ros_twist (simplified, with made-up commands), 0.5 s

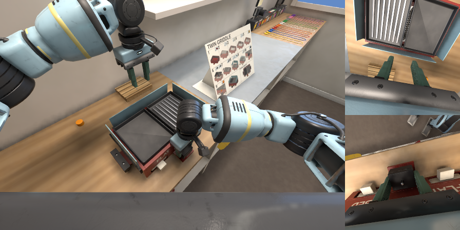R 386 -46 40, 1 0 -100, -70 71 -1, 53. L 545 112 252, 1 1 -100, -72 69 0, 44. Base. Head 0 50. Camera 136 0 549, 64 0 -77, 0 -100 0

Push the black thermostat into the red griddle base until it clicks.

right_twist: {linear: {x: -0.001, y: -0.001, z: -0.026}, angular: {x: 0.00, y: 0.00, z: 0.00}}
right_gripper: {position: 0.043}
left_twist: {linear: {x: 0.000, y: 0.000, z: 0.000}, angular: {x: 0.00, y: 0.00, z: 0.00}}
left_gripper: {position: 0.044}
cmd_vel: {linear: {x: 0.000, y: 0.000}, angular: {z: 0.000}}
head: {pan: 0.00, tilt: 0.00}
